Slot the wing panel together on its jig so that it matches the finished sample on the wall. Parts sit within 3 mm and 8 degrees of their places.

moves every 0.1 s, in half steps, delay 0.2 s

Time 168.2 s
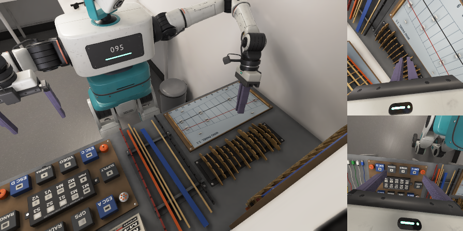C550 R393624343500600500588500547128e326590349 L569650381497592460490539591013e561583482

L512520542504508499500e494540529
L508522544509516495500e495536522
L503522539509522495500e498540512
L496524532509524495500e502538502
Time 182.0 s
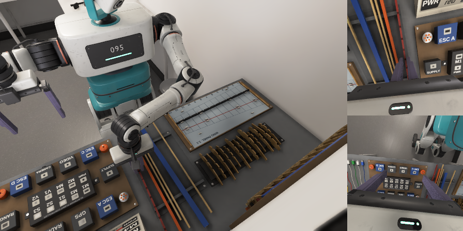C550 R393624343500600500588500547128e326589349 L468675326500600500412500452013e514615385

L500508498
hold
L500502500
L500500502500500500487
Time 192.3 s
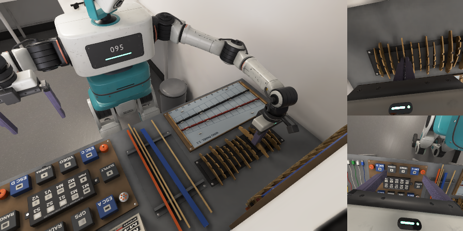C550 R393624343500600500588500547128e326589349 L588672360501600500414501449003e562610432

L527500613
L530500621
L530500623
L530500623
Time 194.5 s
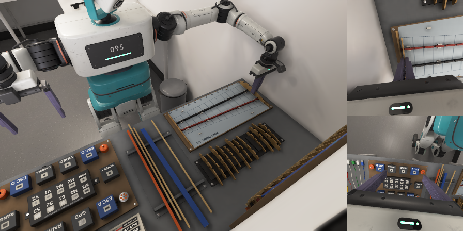C550 R393624343500600500588500547128e326589349 L606676436500600500414500449003e559597493

L500512500
hold
hold
hold
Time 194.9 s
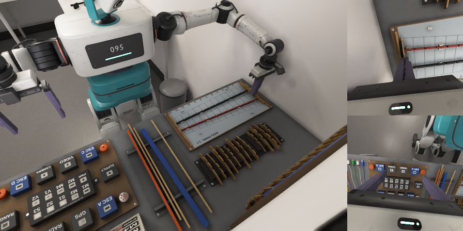C550 R393624343500600500588500547128e326589349 L606678436500600500414500449003e559598493

L500504500500500500510
hold
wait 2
L497488495
L492470485
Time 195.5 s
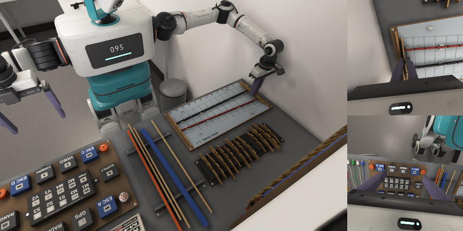C550 R393624343500600500588500547128e326589349 L606678436500600500414500449013e559598493

L479462463
L461464432
L446472406
L440488393
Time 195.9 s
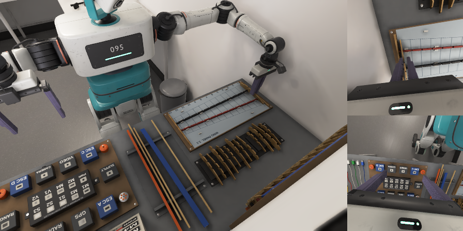C550 R393624343500600500588500547128e326589349 L603672430500600500414500449013e560599490

L439498389e526524429
L437500386e521524420
L437498386
L435502388
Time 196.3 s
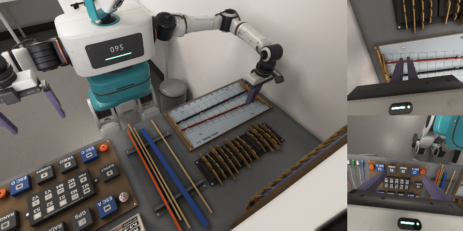C550 R393624343500600500588500547128e326589349 L590670407500600500414501449013e565605475

L437500386
L437500386
L437502388
L435500388
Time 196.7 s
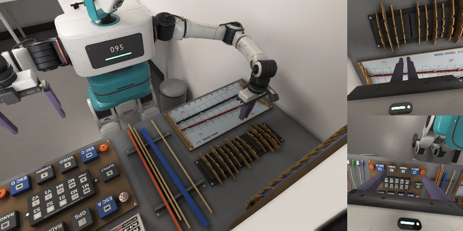C550 R393624343500600500588500547128e326589349 L576669382500600500414500449013e566610453

L437500386498500500500
L437500386
L440502393
L445506402
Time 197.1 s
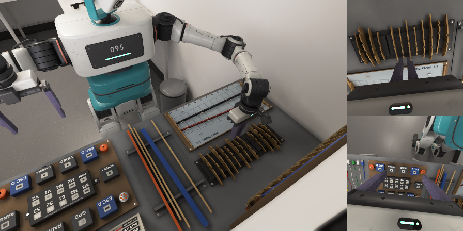C550 R393624343500600500588500547128e326589349 L562670357500600500414500449013e560612428

L458512426
L474518454
L491518479
hold
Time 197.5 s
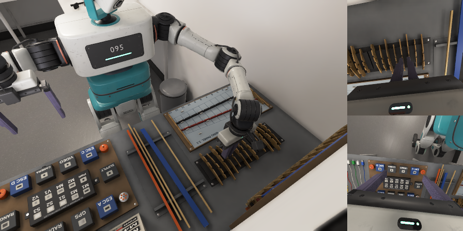C550 R393624343500600500588500547128e326589349 L551671339500600501414500449013e552612412

L500502498
hold
hold
L500510498
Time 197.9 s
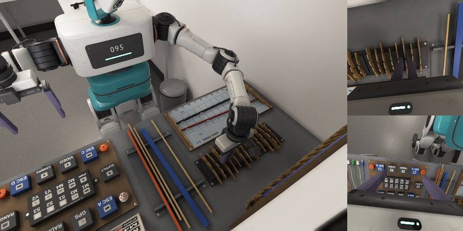C550 R393624343500600500588500547128e326589349 L551673337500600500414500449013e551613412

L501520496
L500526498
L502524500
L500518500
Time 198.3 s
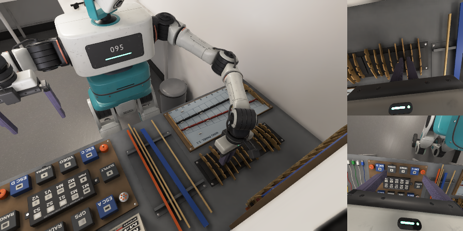C550 R393624343500600500588500547128e326589349 L551677336500600500414500449013e550614411

L500512500
hold
hold
L500500500500500500487
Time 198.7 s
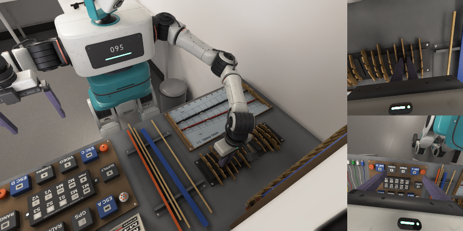C550 R393624343500600500588500547128e326589349 L551680336500600500414500449013e550616412

hold
hold
hold
hold
hold
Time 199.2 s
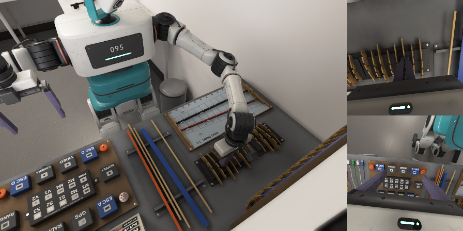C550 R393624343500600500588500547128e326589349 L551680336500600500414500449003e550616412

L500480500
L502460502
L508446515
L517446537
L533462565
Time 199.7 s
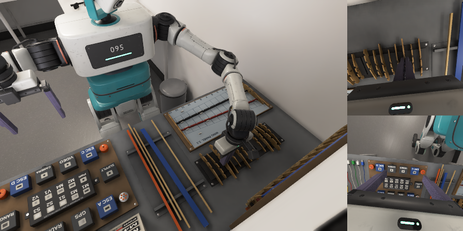C550 R393624343500600500588500547128e326589349 L551674337500600500414500449003e552613413

L548486593
L554498608
L557500615
L557502617
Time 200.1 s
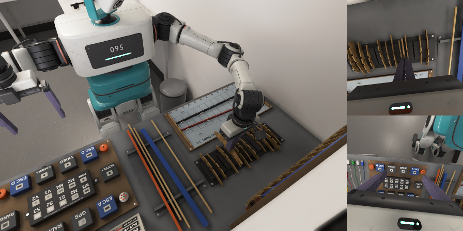C550 R393624343500600500588500547128e326589349 L559667353501600499414500449003e562612431

L559502617
L559502617
L559500617
L557500617
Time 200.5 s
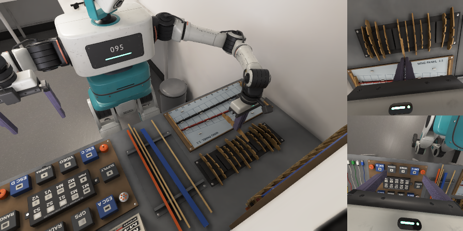C550 R393624343500600500588500547128e326589349 L572667378500600499414500449003e567610456

L557500617
L557500615
L557500615
L555500613
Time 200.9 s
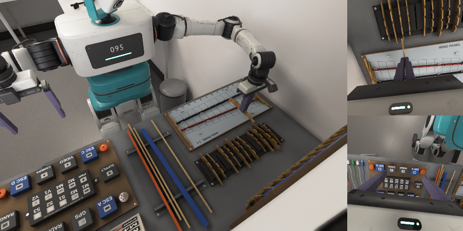C550 R393624343500600500588500547128e326589349 L584667404500600499414500449003e564604479

L552504604
L539518580
L527530552
L515534526
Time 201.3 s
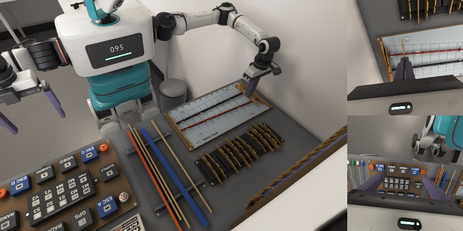C550 R393624343500600500588500547128e326589349 L595668427500600499414500449003e558597494

L505528509
hold
L498504498
hold
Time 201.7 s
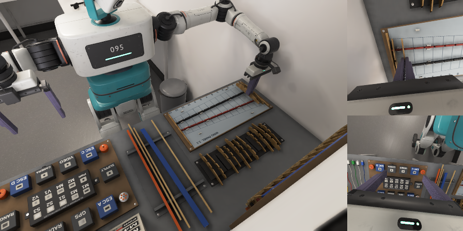C550 R393624343500600500588500547128e326589349 L598675432500600500414500449003e558597495

hold
L500504500
L500506500
L500510500
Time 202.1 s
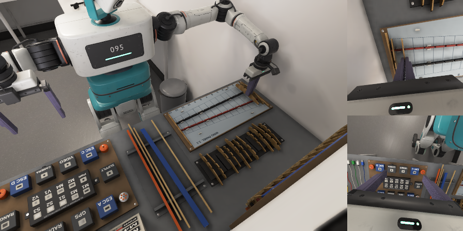C550 R393624343500600500588500547128e326589349 L598675432500600500414500449003e558597495

L500512500
L500512500
L500510500
L500508502
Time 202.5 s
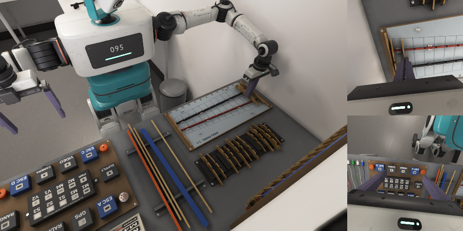C550 R393624343500600500588500547128e326589349 L598677432500600500414500449003e558597494

hold
hold
L500504500500500500510
hold
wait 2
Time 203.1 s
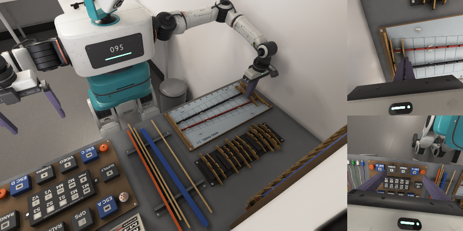C550 R393624343500600500588500547128e326589349 L598678432500600500414500449003e558597494

hold
hold
L499488496
L496470487
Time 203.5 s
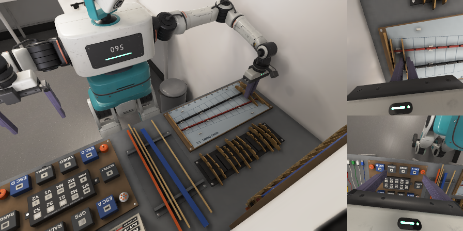C550 R393624343500600500588500547128e326589349 L598678432500600500414500449013e558597494

L485460462
L474462428
L465476398
L460490381e532536414
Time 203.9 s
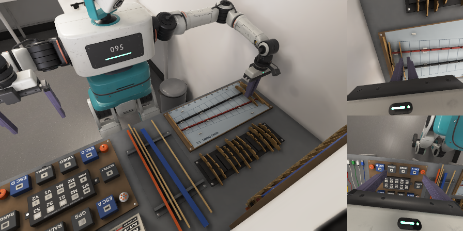C550 R393624343500600500588500547128e326589349 L595671423500600500414500449013e560599490

L457498373
L455498371
L455502373
L455500373
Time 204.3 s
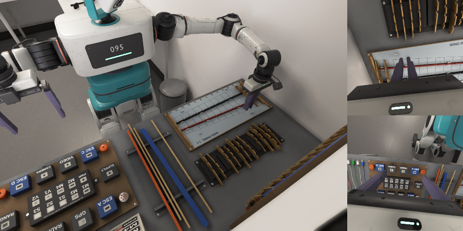C550 R393624343500600500588500547128e326589349 L585670396500600500414500449013e566607469

L455500373
L455500373
L456502377
L461504386
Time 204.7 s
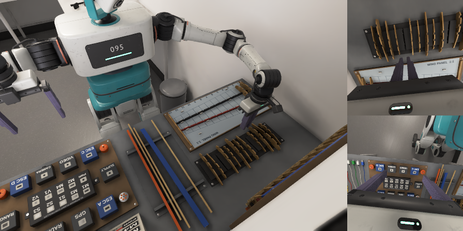C550 R393624343500600500588500547128e326589349 L576670368500600500414500449013e565612442

L470510409
L480518443
L492520471
hold
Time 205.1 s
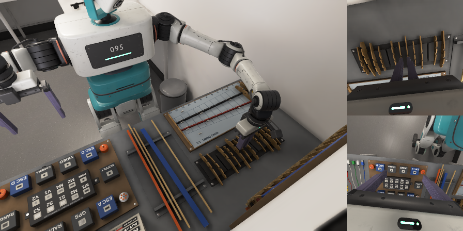C550 R393624343500600500588500547128e326589349 L569672349500600501414500449013e558612422

hold
hold
L500510498
L500520498
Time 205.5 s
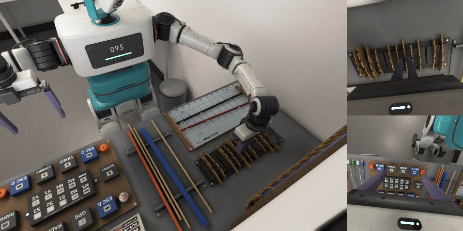C550 R393624343500600500588500547128e326589349 L569673348500600500414500449013e557613422

L500526498
L500524500
L500518500
L500512500
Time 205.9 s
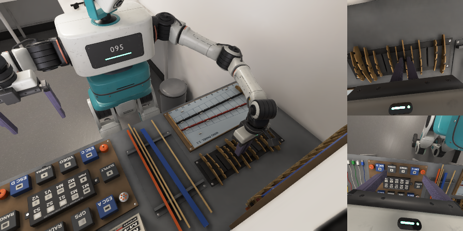C550 R393624343500600500588500547128e326589349 L569678347500600500414500449013e557615421

hold
hold
L500500500500500500487
hold
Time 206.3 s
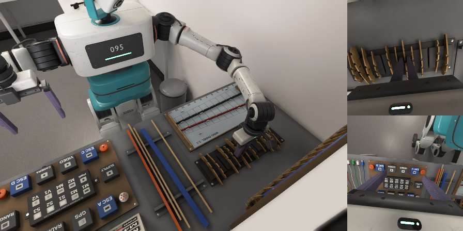C550 R393624343500600500588500547128e326589349 L569680347500600500414500449013e557615422

hold
hold
hold
hold
hold
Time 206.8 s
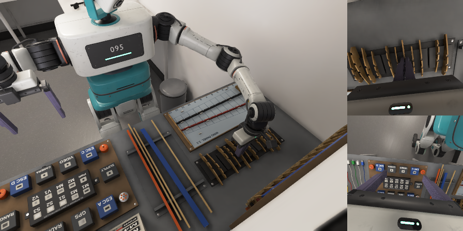C550 R393624343500600500588500547128e326589349 L569680347500600500414500449003e557615422

hold
L500480500
L500462502
L504448517
L507444537
L513462570
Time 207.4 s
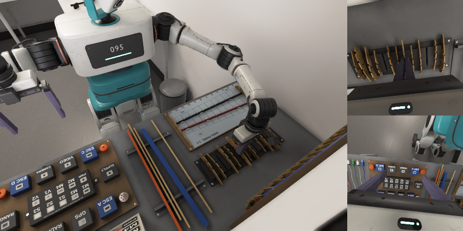C550 R393624343500600500588500547128e326589349 L569673349500600500414500449003e558613423

L517486599
L520498618
L521500624
L521502626
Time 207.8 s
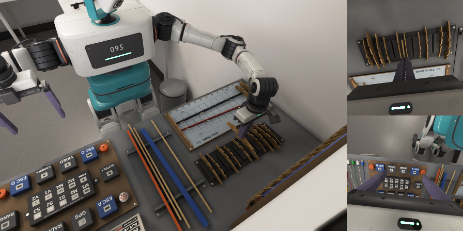C550 R393624343500600500588500547128e326589349 L572668365501600499414500449003e563611436

L523502628
L523502628
L521502626
L522502622
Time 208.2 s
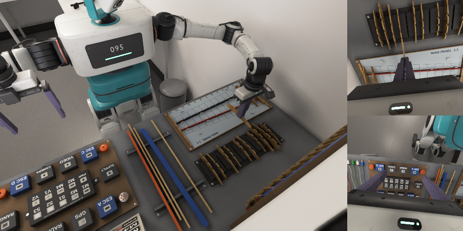C550 R393624343500600500588500547128e326589349 L577668395501600499414500449003e566607470

L519504614
L514516587
L510530558
L506532529
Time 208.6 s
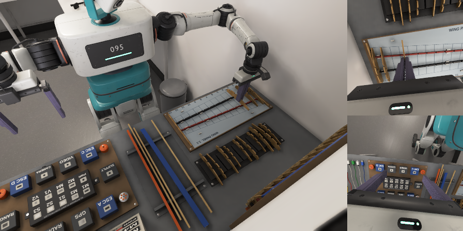C550 R393624343500600500588500547128e326589349 L581669419500600499414500449003e559598491

L503526510
L500516500
hold
hold
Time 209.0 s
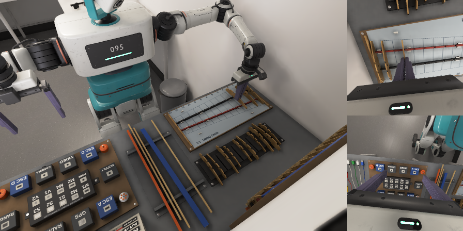C550 R393624343500600500588500547128e326589349 L581675423500600500414500449003e558597494

hold
L500502500
L500506500
L500510500
L502512500
L502512500
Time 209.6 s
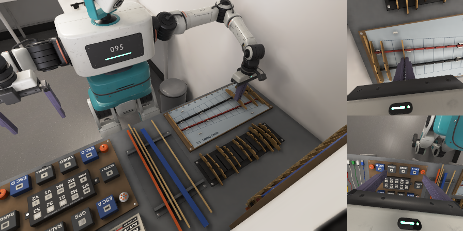C550 R393624343500600500588500547128e326589349 L581676423500600500414500449003e558597493

L500510500
L500510502
L500508502
hold
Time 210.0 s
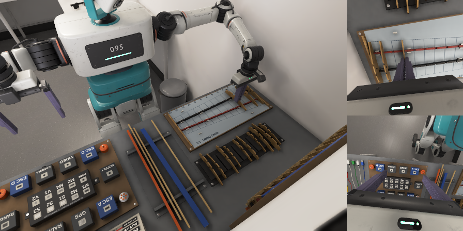C550 R393624343500600500588500547128e326589349 L582678423500600500414500449003e558597493

hold
L500500500
hold
hold
hold
L500500500500500500510
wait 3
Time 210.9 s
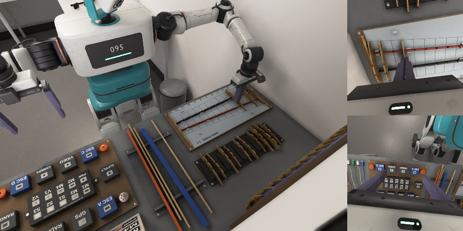C550 R393624343500600500588500547128e326589349 L582678423500600500414500449003e558597493

L499494496
L496478487
L486466470
L472464442
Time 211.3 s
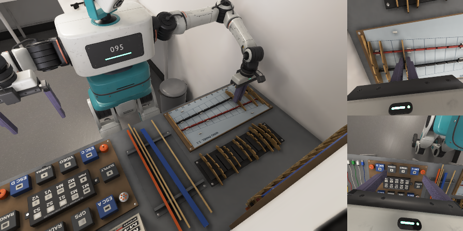C550 R393624343500600500588500547128e326589349 L581678423500600500414500449013e559597493

L458474411
L450488392
L447498384
L444500381
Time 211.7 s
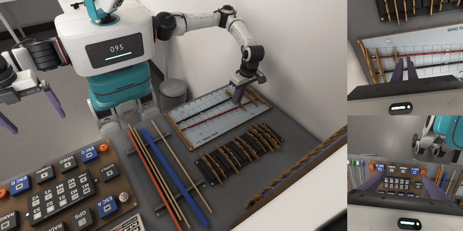C550 R393624343500600500588500547128e326589349 L574670407500600500414500449013e564605479

L444500379
L444500379e496526378
L444500381e486518379
L444500381e476512380
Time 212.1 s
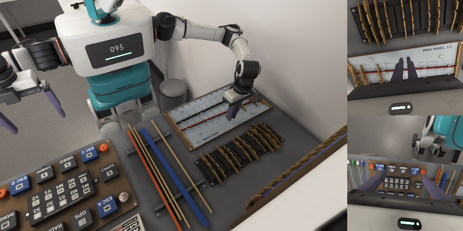C550 R393624343500600500588500547128e326589349 L562670381500600500414500449013e566614452

L444502379
L444500379
L445500383
L449502388
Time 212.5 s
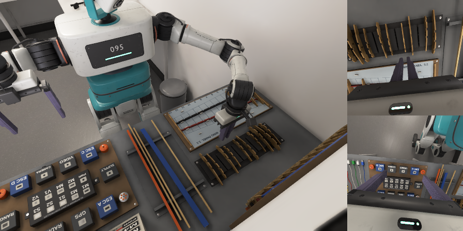C550 R393624343500600500588500547128e326589349 L550670355500600501414500449013e558615425

L456508405
L469514433
L485518462
L496510483
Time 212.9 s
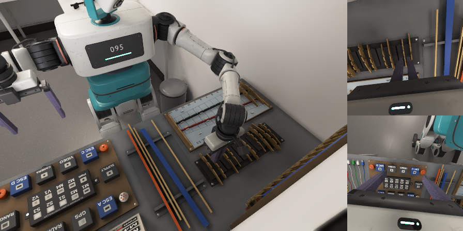C550 R393624343500600500588500547128e326589349 L541671335500600501414500449013e548614408

hold
hold
hold
L502510498
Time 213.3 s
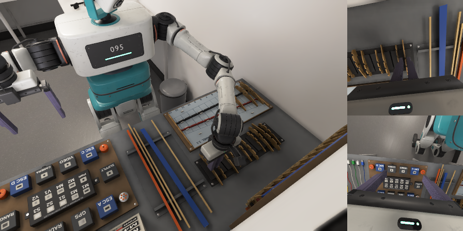C550 R393624343500600500588500547128e326589349 L538673330500600500414500449013e544614404

L503520496
L502526498
L500526500
L500520500
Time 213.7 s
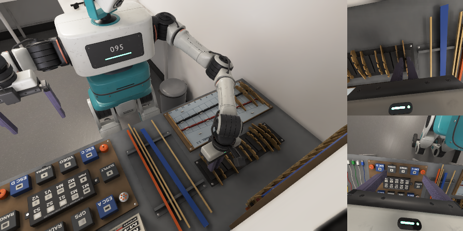C550 R393624343500600500588500547128e326589349 L539676329500600500414500449013e544615404

L500512500
hold
hold
L500500500500500500487
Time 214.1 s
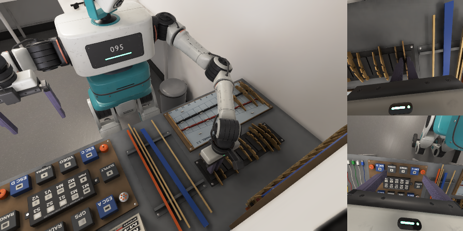C550 R393624343500600500588500547128e326589349 L539679329500600500414500449013e544616404

hold
hold
hold
hold
hold
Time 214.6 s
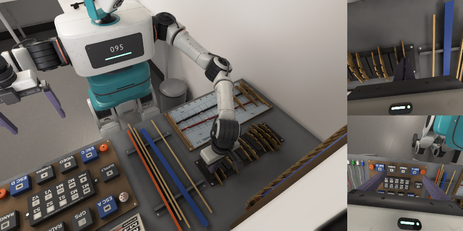C550 R393624343500600500588500547128e326589349 L539680329500600500414500449003e544617404

L500480500
L502462502
L508448517
L515448540
L529464571
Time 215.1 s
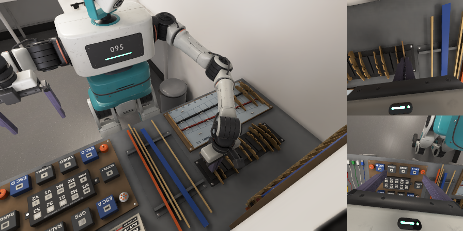C550 R393624343500600500588500547128e326589349 L539674330500600500414500449003e546614405

L539488598
L545502615
L546502621
L548502624
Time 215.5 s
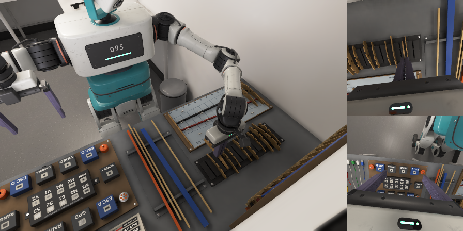C550 R393624343500600500588500547128e326589349 L546668347501600499414500449003e558614424

L548502624
L550502624
L550500624
L548500624
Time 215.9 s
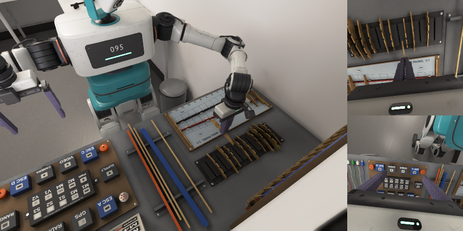C550 R393624343500600500588500547128e326589349 L556668373501600499414500449003e566613451

L548502622
L548502620
L545502613
L536512592500500500500
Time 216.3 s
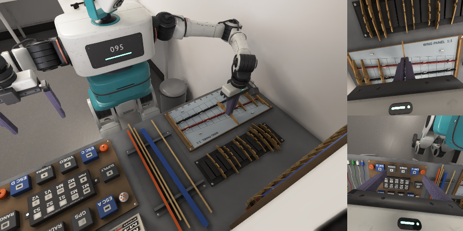C550 R393624343500600500588500547128e326589349 L566668400500600499414500449003e564605479

L526526564
L513530534
L504528513
L502516500
